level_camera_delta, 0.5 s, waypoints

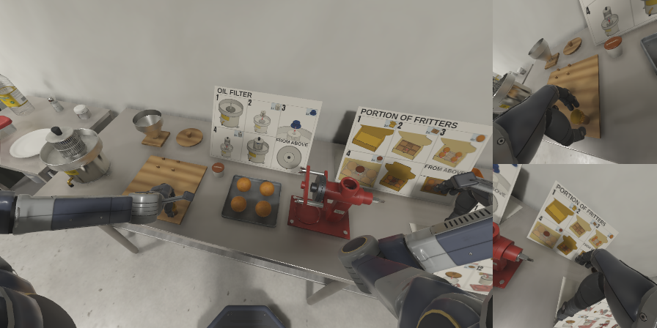R 477 456 246, 0 100 0, 42 0 91, 96, tips 15 -12 123, 21 106 124, 4 106 125, -13 107 122, -28 104 102. L -258 649 352, 0 100 0, 26 0 -96, 42, tips 15 -18 124, 23 -75 125, 6 -75 125, -10 -40 66, -21 -39 60. Base. Head 0 50. Camera 1527, 0 77 64, 100 0 0

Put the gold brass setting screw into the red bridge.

R500500500500499500500t500500500 L500500500500500500466t500489501i500513500m501512500r500500500l500500500 B500500500
